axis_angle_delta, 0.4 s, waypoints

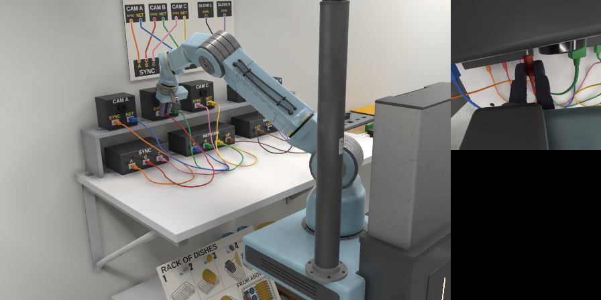R 753 61 1045, 41 0 -91, 0 -100 0, 10. Base. Camera -604 895 1401, 74 -60 -30, -64 -77 -4

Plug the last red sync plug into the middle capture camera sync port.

position: 0.9 0.0 0.1; gripper: 0.0
base: 0.0 0.0 0.0
